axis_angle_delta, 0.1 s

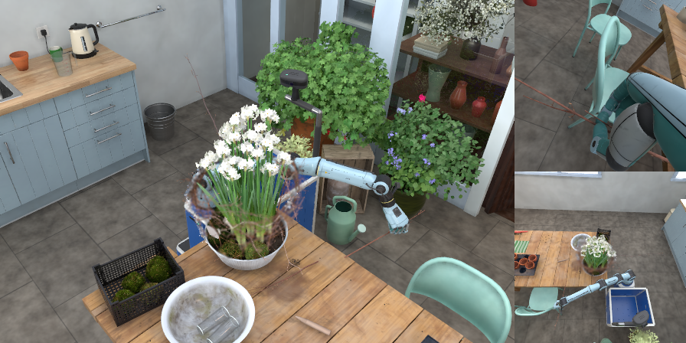R -163 897 806, -16 -13 -98, 9 98 -15, 0, tips 21 46 128, 23 61 130, 8 53 75, -12 51 67, -26 49 61. Camera 1387 1599 2360, -54 -58 -61, -73 69 0

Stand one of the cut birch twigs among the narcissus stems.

position: -0.4 -4.9 0.1; rotation: -0.80 0.00 0.59 12.6; thumb: 0.3 1.9 -1.1; index: 0.5 -1.7 -1.2; middle: 0.0 0.0 0.0; ring: 0.0 0.0 0.0; little: 0.1 -0.1 0.1
